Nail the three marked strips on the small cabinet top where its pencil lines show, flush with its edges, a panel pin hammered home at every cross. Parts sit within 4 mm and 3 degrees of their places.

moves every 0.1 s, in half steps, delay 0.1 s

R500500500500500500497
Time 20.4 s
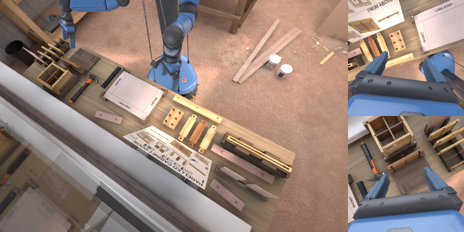C570 R311689453456584468436496577094e410653500 L483666355483596478452511587094e510641439

R513500490499494498500
R530500474497484500492
R551500458496474498500
R570498443495466497495
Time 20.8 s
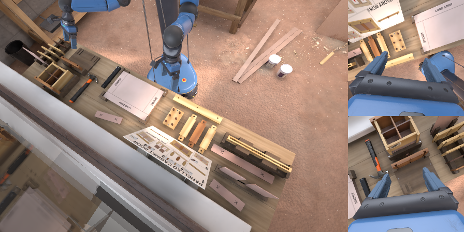C570 R316689449459584464430497571086e412653501 L483666355483596478452511587094e510640439

R581498434493460495500
R584500429492458493495
R584500429491458495500
R585500431492456496495
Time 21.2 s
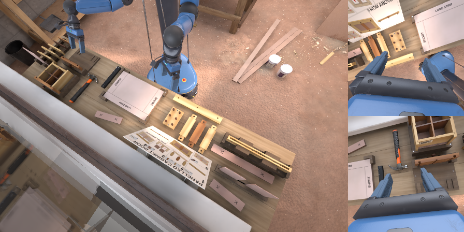C570 R334689434475583450412503547076e416653503 L483666355483596478452511587094e510640439

R585500433493456495500
R585498433492458493495
R587498432491458495500
R587498432492456496495
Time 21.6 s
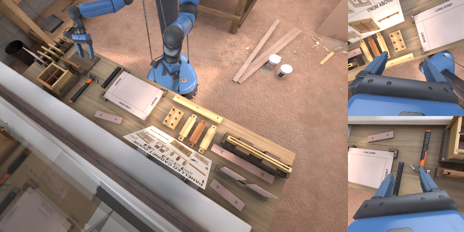C570 R353689419497580440402508516066e416653504 L483666355483596478452511587094e510640439

R585498433493456495500
R586498435492458493495
R583498437492458493500
R578500441493460495500
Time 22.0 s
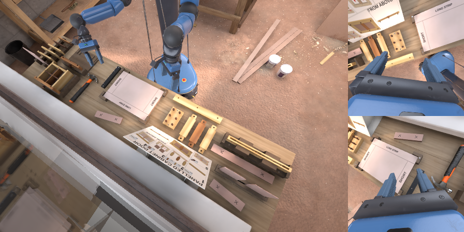C570 R372689404519577439402511483056e413653501 L483666355483596478452511587094e510640439

R565498449493468495500
R547498463495476497500
R528498481496486498500
R511498494499494498497
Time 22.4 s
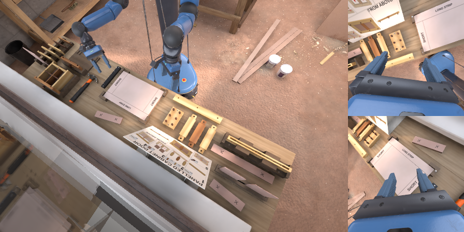C570 R385689394534574442409512461056e409653495 L483666355483596478452511587094e510640439

R502500499500498500497
R500500500500500500497
hold
hold
hold
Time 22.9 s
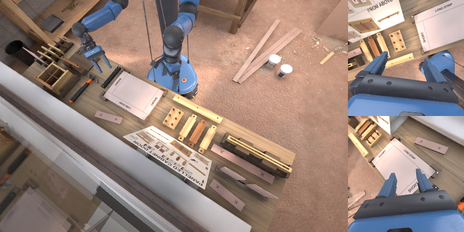C570 R385689394536573442409513460053e409653494 L483666355483596478452511587094e510640439

B501501500
R498498501 B503505501
B506509502
B510514504
R505500496 B513518505
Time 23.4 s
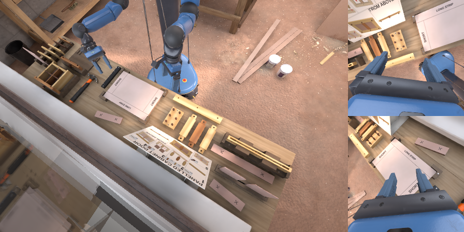C570 R387689393536573442409513460053e410653492 L485665354483596478452511587094e512640438

B516523505
B519527506
B522530508
B524533508
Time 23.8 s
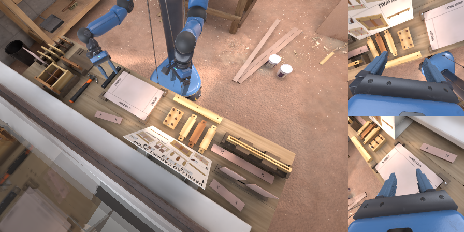C570 R398689382537573443410513458053e420653483 L496665345483596478451511586094e522641430

B526537509
B527540510
B529543511
B531545511
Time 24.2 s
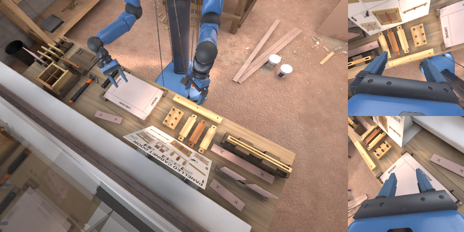C570 R416689366538573444411513456053e435653467 L515665332484596477448511585094e538640418

B533547511
B534548512
B535550512
B535551512
